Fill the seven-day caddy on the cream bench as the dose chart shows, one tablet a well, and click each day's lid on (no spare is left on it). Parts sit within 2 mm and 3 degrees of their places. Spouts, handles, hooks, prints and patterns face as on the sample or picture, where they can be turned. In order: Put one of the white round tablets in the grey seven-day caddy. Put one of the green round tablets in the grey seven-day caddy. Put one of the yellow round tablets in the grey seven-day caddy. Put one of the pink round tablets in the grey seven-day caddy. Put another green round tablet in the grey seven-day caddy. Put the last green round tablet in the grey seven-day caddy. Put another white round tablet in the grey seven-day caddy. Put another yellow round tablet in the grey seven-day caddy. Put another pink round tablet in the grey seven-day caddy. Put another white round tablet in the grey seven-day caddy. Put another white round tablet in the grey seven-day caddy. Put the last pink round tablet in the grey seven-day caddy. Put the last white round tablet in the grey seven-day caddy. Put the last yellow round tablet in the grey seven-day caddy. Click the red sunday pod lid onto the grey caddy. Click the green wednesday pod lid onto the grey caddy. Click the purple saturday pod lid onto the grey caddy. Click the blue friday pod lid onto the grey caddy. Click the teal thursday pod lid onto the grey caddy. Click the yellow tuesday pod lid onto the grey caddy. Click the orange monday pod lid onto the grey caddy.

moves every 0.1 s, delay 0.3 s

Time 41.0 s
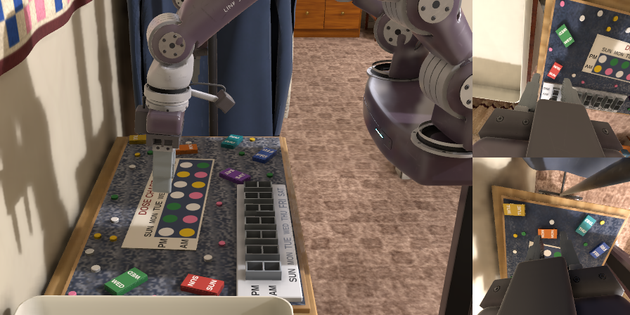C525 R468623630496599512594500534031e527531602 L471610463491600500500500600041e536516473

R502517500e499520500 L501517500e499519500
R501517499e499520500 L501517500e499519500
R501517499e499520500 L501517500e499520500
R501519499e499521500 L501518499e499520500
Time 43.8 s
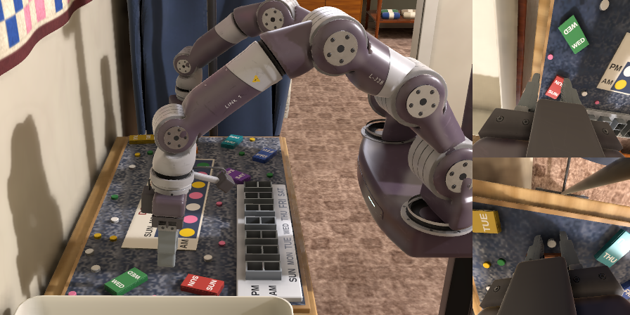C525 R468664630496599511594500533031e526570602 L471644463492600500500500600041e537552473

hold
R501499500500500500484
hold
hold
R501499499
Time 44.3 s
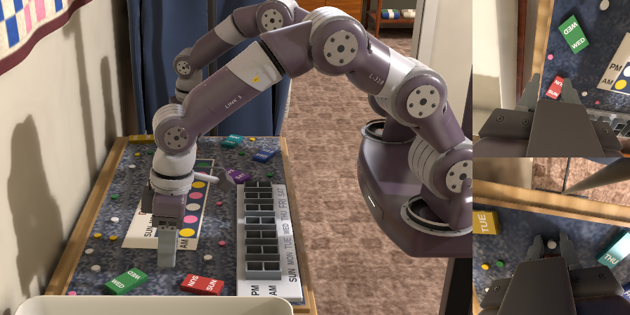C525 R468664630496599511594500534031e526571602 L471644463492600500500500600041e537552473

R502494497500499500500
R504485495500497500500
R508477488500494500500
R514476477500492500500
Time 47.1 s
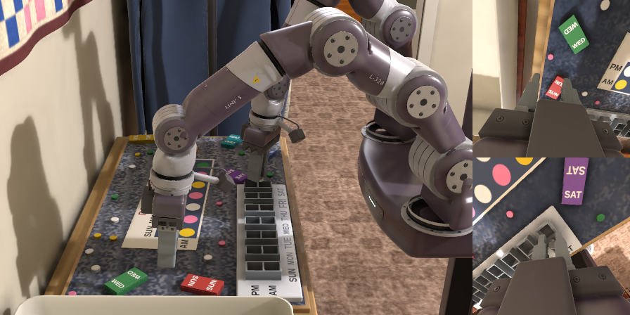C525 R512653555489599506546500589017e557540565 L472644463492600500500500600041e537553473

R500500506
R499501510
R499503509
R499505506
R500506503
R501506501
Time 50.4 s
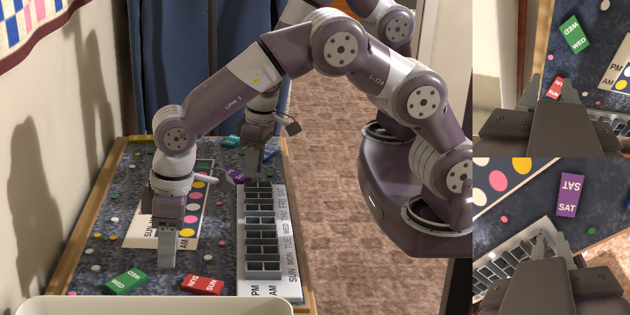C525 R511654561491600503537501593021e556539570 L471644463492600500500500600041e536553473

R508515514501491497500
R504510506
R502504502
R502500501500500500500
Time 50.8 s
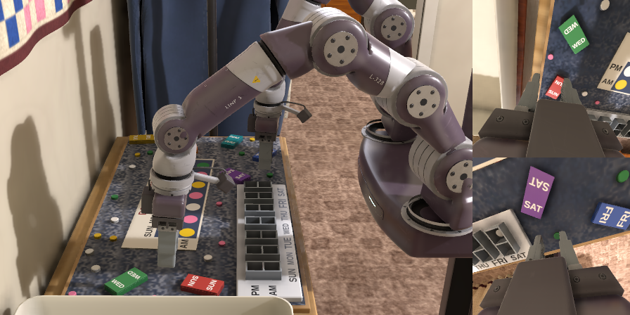C525 R519657578498600499512501599030e556540578 L472644463492600500500500600041e536553473

hold
hold
R500505500
R501511500
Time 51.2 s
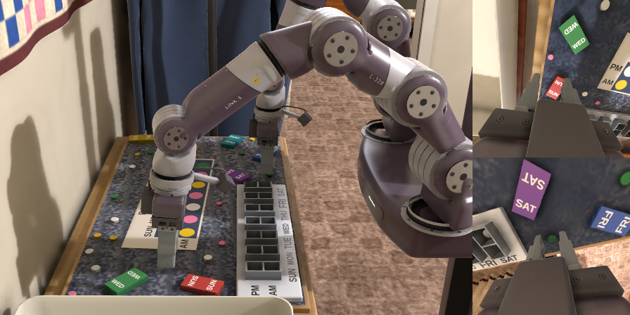C525 R520660580500600500508500600030e553541579 L471644463492600500500500600041e536553473

R501510500
R501504500
hold
hold
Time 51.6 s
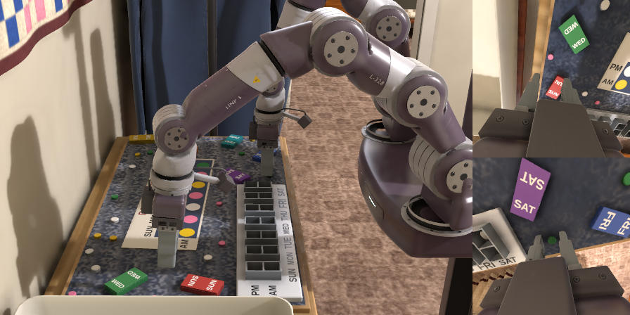C525 R520663580500600500508500600030e551542579 L471644463492600500500500600041e536553473

R501500500500500500485
hold
hold
R500499500500500500497
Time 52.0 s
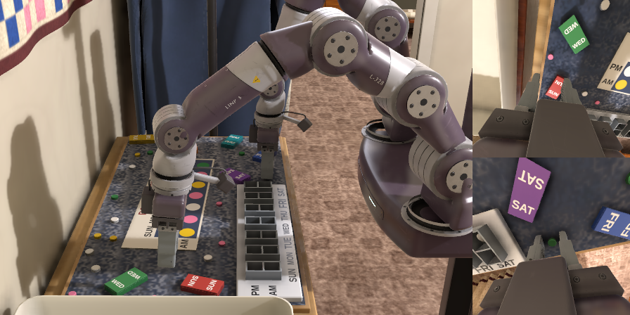C525 R520664580500600500508500600030e550543579 L472644463492600500500500600041e536553473

hold
hold
R500494498500499500496
R499484494500497500508
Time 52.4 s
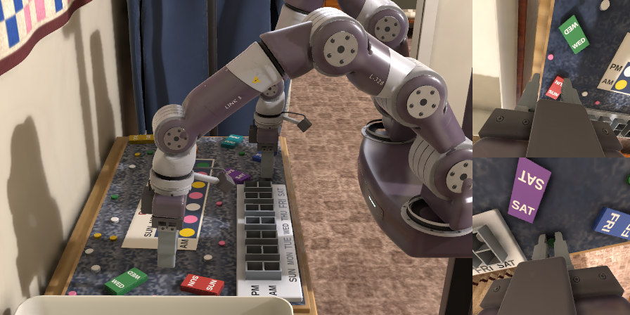C525 R520664580500600500508500600015e550543579 L471644463492600500500500600041e536553473

R496477485500495500500
R491476472500493500500
R487480463500492500500
R486488459500492500500
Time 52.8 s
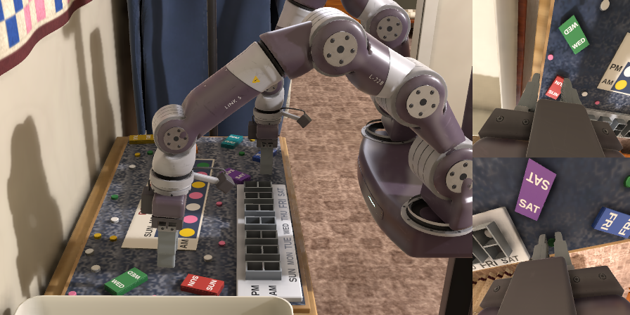C525 R519660578500600500505500600015e552542578 L471644463492600500500500600041e536553473

R488498465499493500500
R491506475499494500500
R495510487499496500500
R499509495
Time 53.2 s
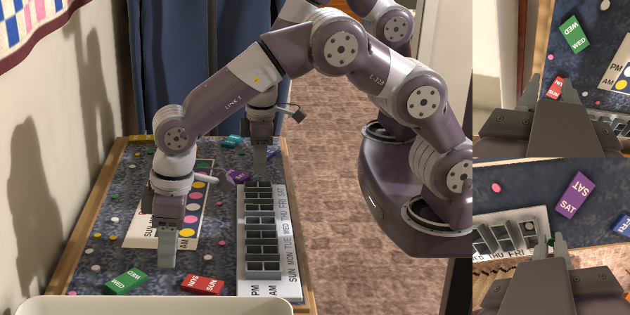C525 R514653563500600501494499600015e555539571 L471644463492600500500500600041e536553473

R500505499
hold
R501500500
R501498500
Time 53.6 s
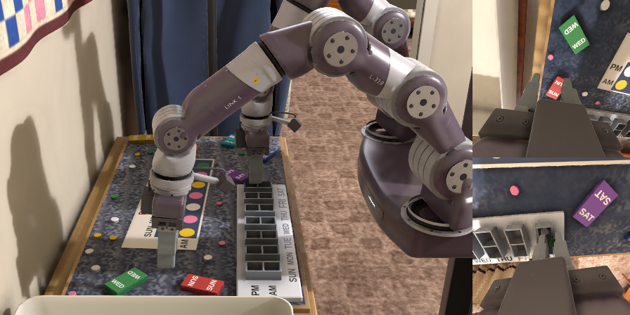C525 R512656558501600501489500599015e551542567 L471644463492600500500500600041e536553473

R505497498
R511498494
R513500492
R509502494
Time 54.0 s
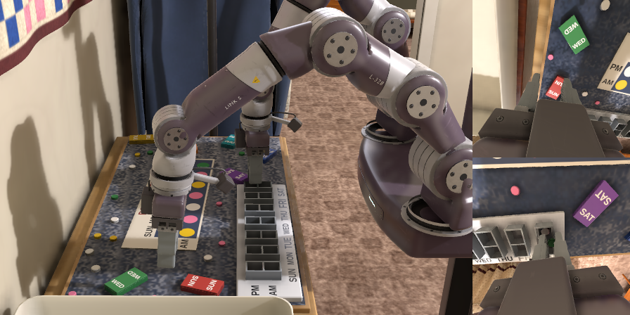C525 R512656557500600500489500599015e551542567 L471644463492600500500500600041e536553473

R504502498
hold
hold
R501499500
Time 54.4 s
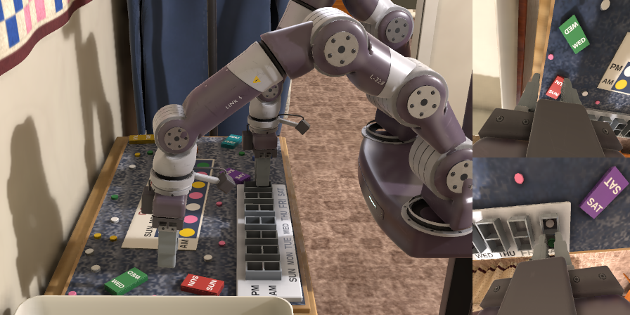C525 R516656555500600501489499599015e554541566 L472644463492600500500500600041e537553473

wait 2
R501500500
R501500499
hold
R501499500500500500510
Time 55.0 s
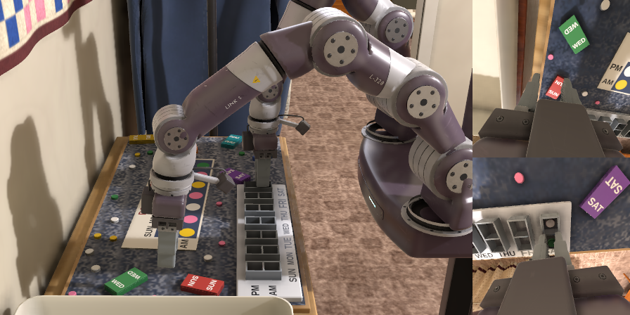C525 R516657555500600500489500599015e553541566 L471644463492600500500500600041e536553473

R501499501500500500505
hold
hold
R500498506
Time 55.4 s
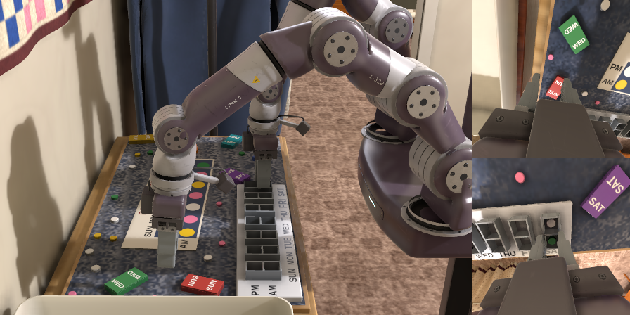C525 R516657554500600500489500599025e553541565 L471644463492600500500500600041e536553473

R500495516
R499493527
R499494538
R498496545500500500509
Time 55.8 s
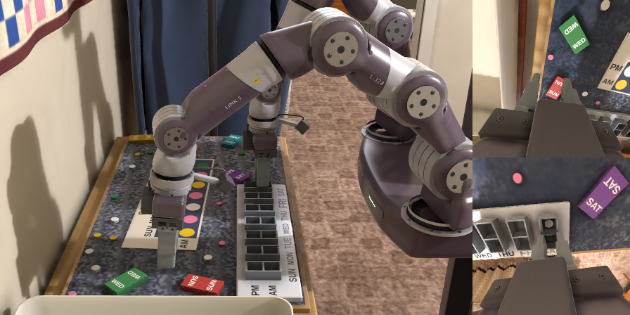C525 R516656556500600500489500599020e553541566 L471644463492600500500500600041e536553473

R498497550
R498497553
R498497553
R498499553
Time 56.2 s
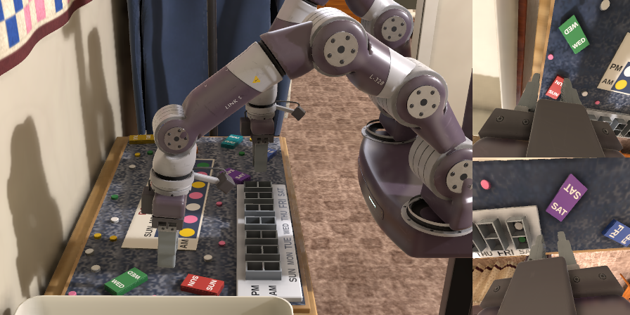C525 R515654572500600499489501599029e555540574 L471644463492600500500500600041e536553473

R498500553
R498500553
R498501553
R498503553
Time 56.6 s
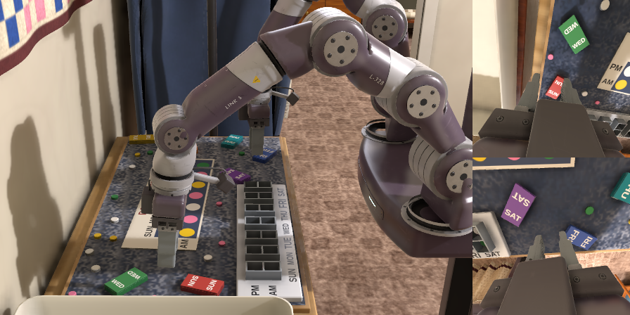C525 R513654595500600499489501599029e554540585 L472644463492600500500500600041e536553473

R498504553
R498505549
R499507542
R499508532
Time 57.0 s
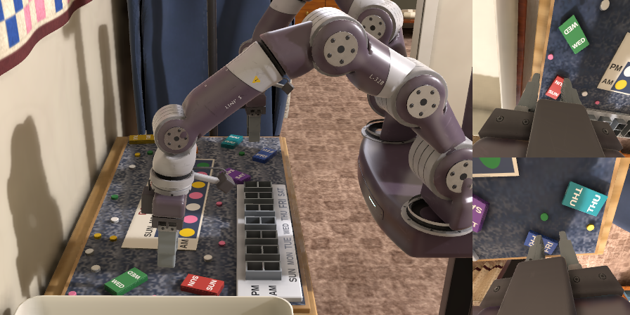C525 R512655617500600499489501599029e552543596 L471644463492600500500500600041e536553473

R500509521
R500508512
R500504505501500501500
hold
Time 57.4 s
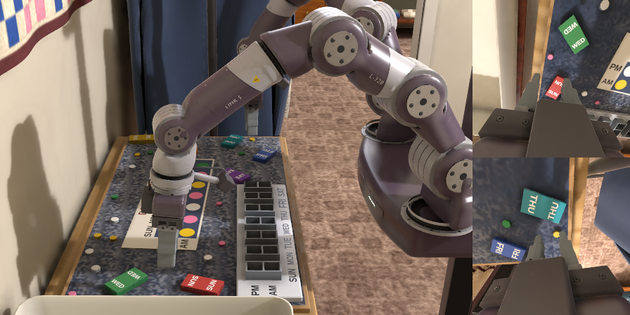C525 R511658633500600499489501599029e550549606 L471644463492600500500500600041e537553473

hold
hold
hold
R501499499
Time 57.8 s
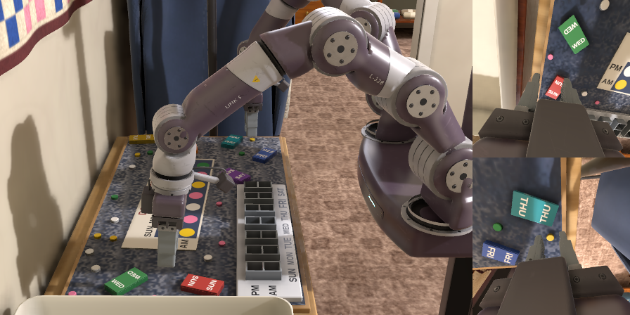C525 R511660635500600499489501599029e549551608 L471644463492600500500500600041e537553473

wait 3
R500505498
R499511497500500499500
R499510498
R500505499
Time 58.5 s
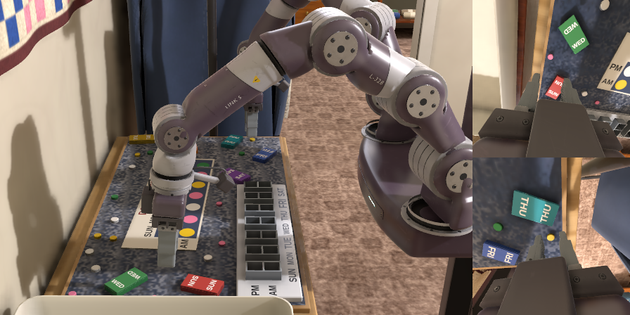C525 R511660635499600500489500599029e549550608 L471644463492600500500500600041e536553473

hold
hold
R501499499500500501484
hold
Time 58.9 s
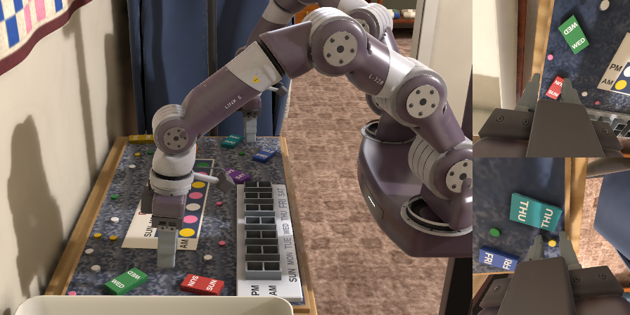C525 R510664634501600500489500599029e547553609 L471644463492600500500500600041e536553473

R501499500
R501499500501500500497
R501497499
R501490495
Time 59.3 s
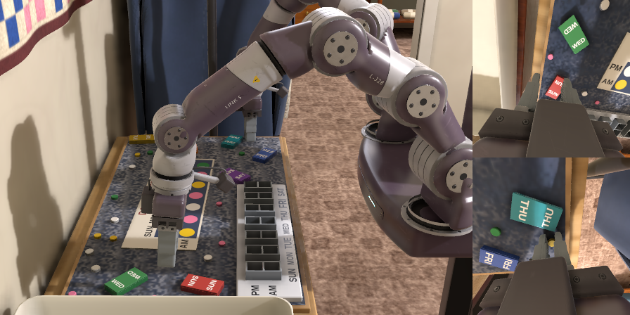C525 R510664634500600499489500599014e547553609 L471644463492600500500500600041e537553473

R501482490500500500496
R501477478500500500508
R501478465
R501482455
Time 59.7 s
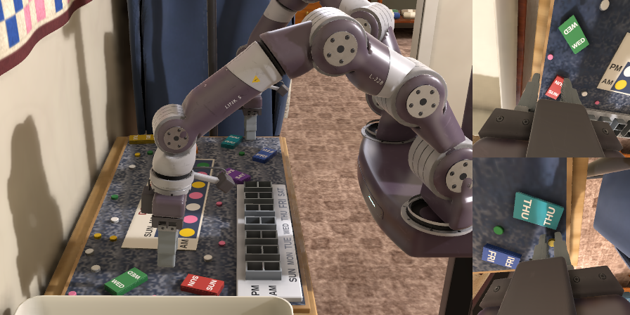C525 R510661633500600500489500599014e548551608 L471644463492600499500501600041e537553473

R502486450
R502490448e504486474 Le499502500
R501492447498500500500
R501495446
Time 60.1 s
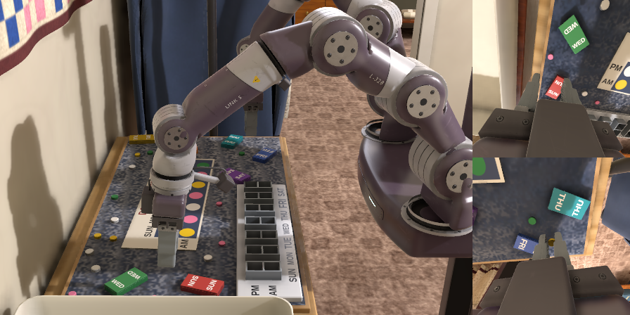C525 R511653618500600501489499599014e552544598 L472644463492600500500500600041e536553473

R501497445
R502498445 L501499500
R502499446
R502500446
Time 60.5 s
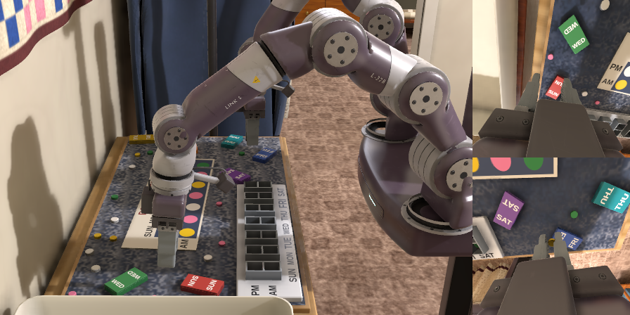C525 R511650595500600501489499599014e554539587 L471644463492600500500500600041e537553473

R502501446
R502503446
R501505447
R501506452
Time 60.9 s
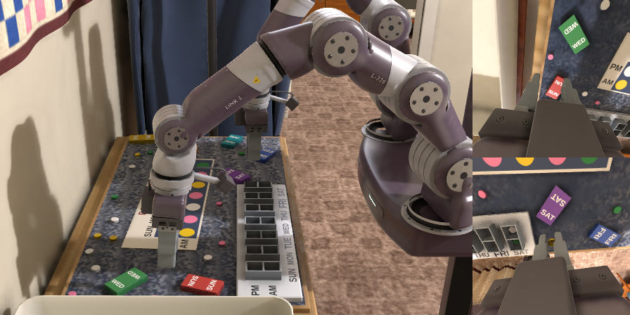C525 R512650572500600501489499599014e555538576 L472644463492600500500500600041e537553473

R502507459
R501508469
R501508480
R500508490
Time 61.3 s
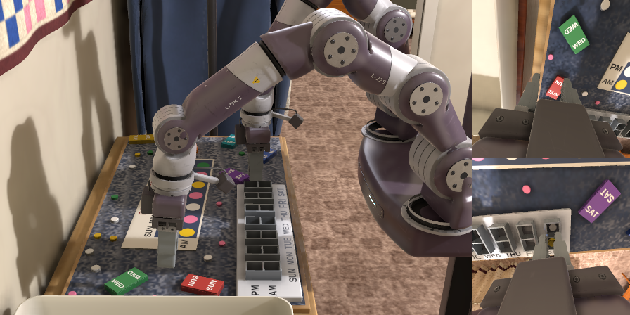C525 R512652551500600501489499599014e554540566 L471644463492600500500500600041e537553473

R501506497499500500500
R501503500
R501501501
R501499501
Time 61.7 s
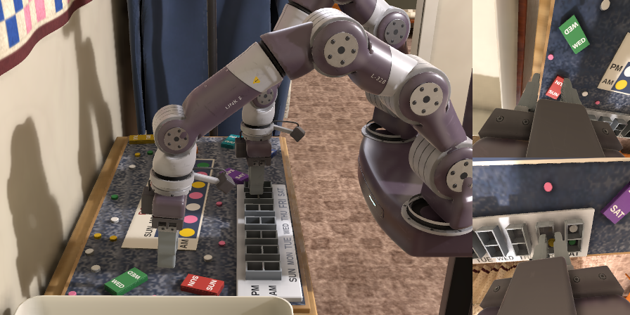C525 R512656544500600501489500599014e551543560 L472644463492600500500500600041e537553473

R500497500
R495497496
R490498492
R491501493
R495502496
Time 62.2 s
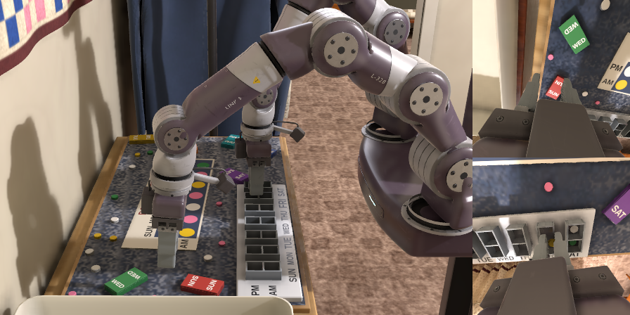C525 R512656544500600500489500599014e551543560 L471644463492600500500500600041e537553473

R499501499
hold
hold
hold
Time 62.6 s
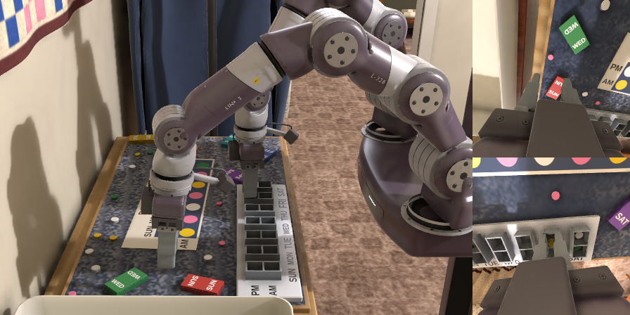C525 R508656541500600500489500599014e549545559 L471644463492600500500500600041e537553473

hold
hold
R501500501
hold
hold
R501499501
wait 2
R500500501
hold
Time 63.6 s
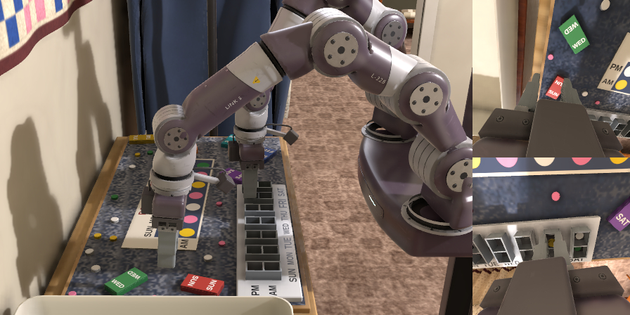C525 R508657541500600500489500599014e549545559 L472644463492600500500500600041e537553473

hold
R501499501500500500510
R501499501500500500505
hold
hold
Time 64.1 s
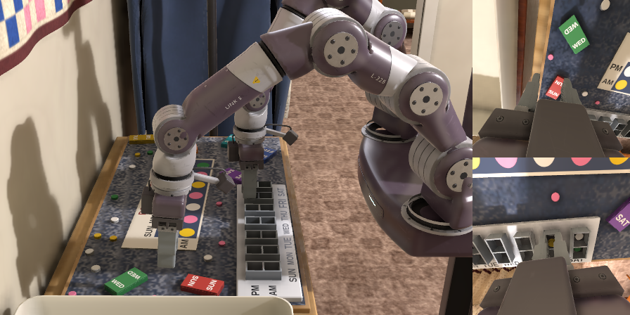C525 R508657541500600500489500599014e548545559 L471644463492600500500500600041e537553473

R499499501
R493496502500498500500
R485493503500496500500
R476494504500494501500
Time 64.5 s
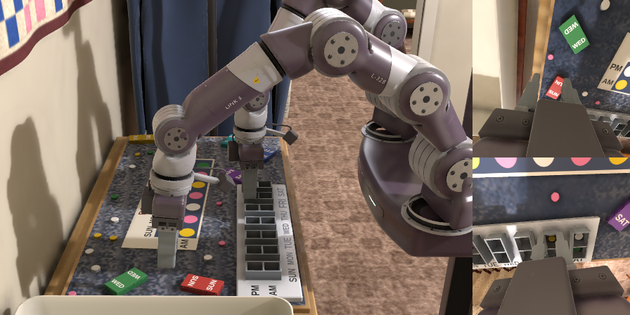C525 R508657541500600500489500599019e548545559 L472644463492600500500500600041e537553473

R469498504500493501509
R469504504500493500500
R474508504500493500500
R483511503500494501500
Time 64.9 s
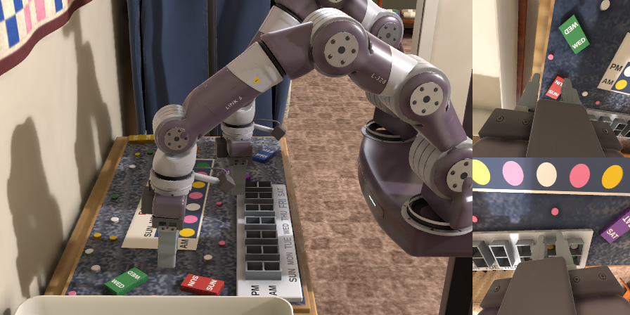C525 R500655542500600500483500598020e546546559 L472644463492600500500500600041e537553473

R491511502500496501500
R497507501
hold
hold
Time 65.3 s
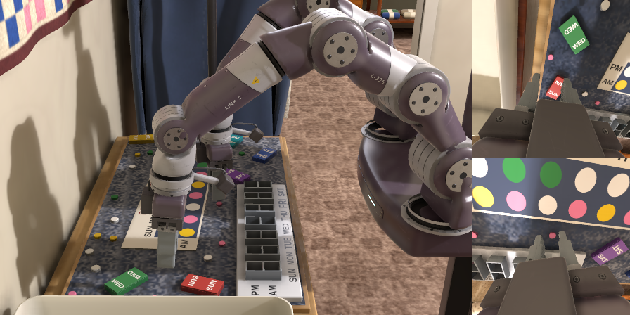C525 R490659543501600500473500596028e538552560 L471644463492600500500500600041e537553473

hold
R503506501
R504512501
R503510501500500501500
R502504500
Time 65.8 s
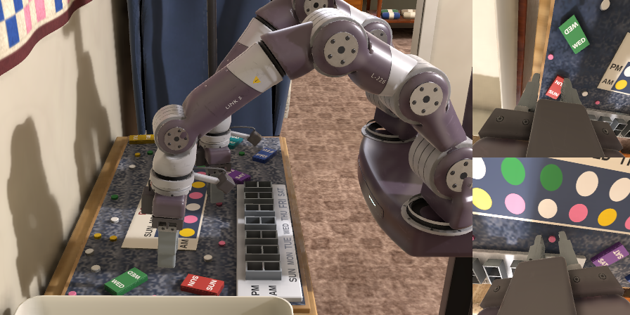C525 R489660544500600500473500596028e537554559 L472644463492600500500500600041e537553473

R501500500
hold
R500499501500500500484
hold
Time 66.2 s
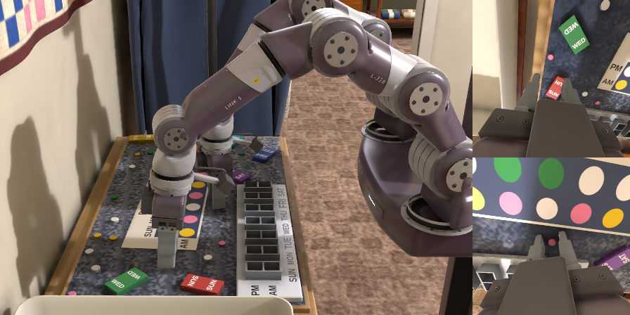C525 R490664544499600500473500596028e536555559 L471644463492600500500500600041e537553473

hold
hold
R502498500
R505490500
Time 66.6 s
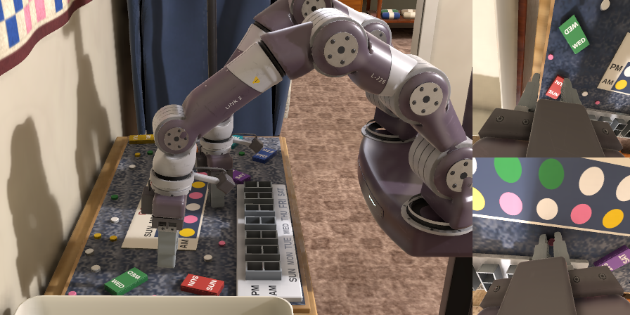C525 R490664544500600500473500596013e536555559 L471644463492600500500500600041e537553473

R511481501
R522476501
R533477501
R539484501
R539492501
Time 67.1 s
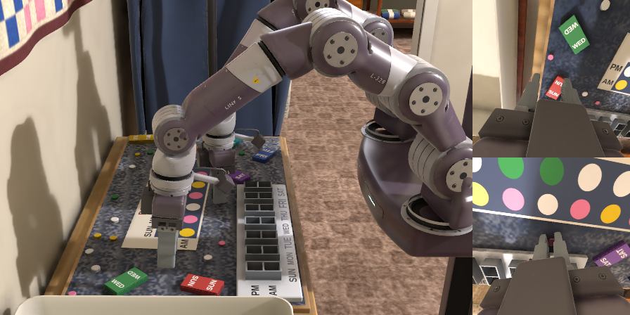C525 R492660544499600500473500596013e539552559 L471644463492600500500500600041e537553473

R530501501
R520507500
R510509500
R504507501
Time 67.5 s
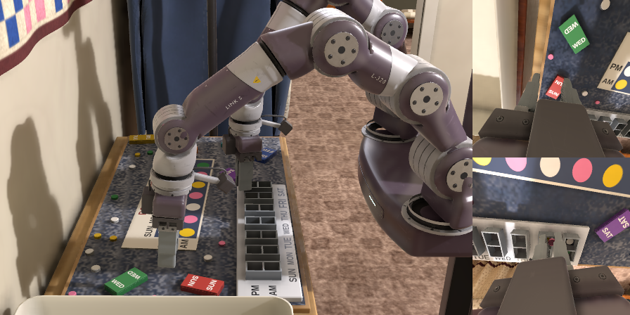C525 R507653544499600500473500596013e550543561 L472644463492600500500500600041e537553473

R501503501
hold
R501499501
R502497500
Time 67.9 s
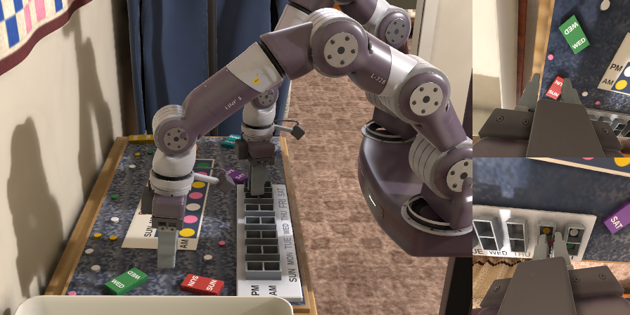C525 R512656544499600500473500596014e551543560 L471644463492600500500500600041e537553473

R507497495
R512498491
R511500493
R506502497499500500500
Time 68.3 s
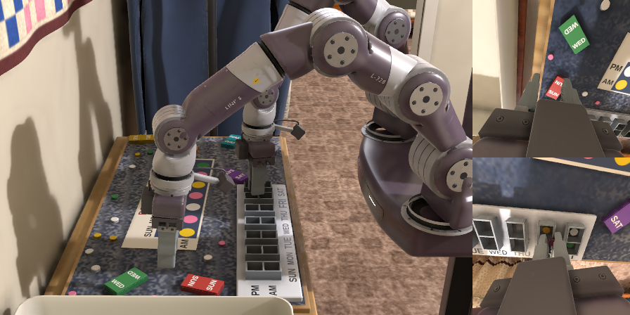C525 R513656544500600500473500596013e551543560 L471644463492600500500500600041e537553473

R503502499
hold
hold
hold
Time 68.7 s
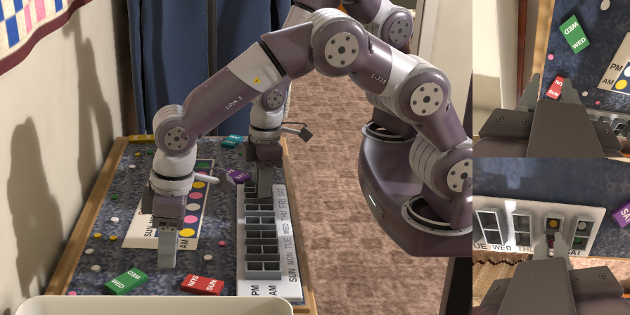C525 R516656541499600500473500596013e553542559 L472644463492600500500500600041e537553473

hold
R500500500
hold
R501500501500500500505
R501499501
hold
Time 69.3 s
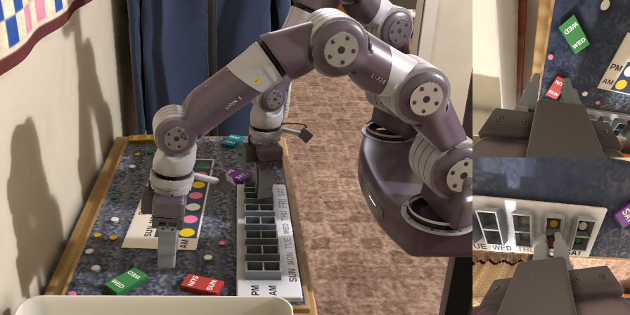C525 R516657541500600500473500596013e553542559 L472644463492600500500500600041e537553473

hold
R500499502
R499496511
R497493522500499500500
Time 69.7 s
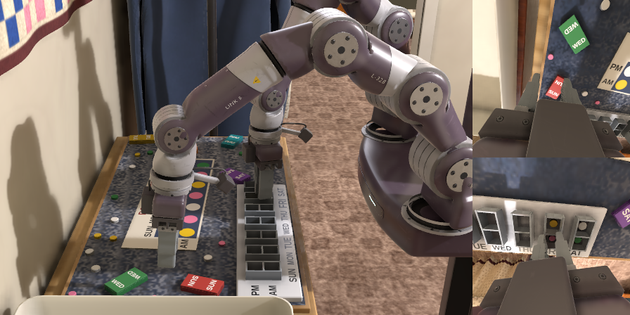C525 R516657541500600500473500596018e553543559 L472644463492600500500500600041e537553473

R495493534
R494495543501499500512
R493496548501498500500
R492497551
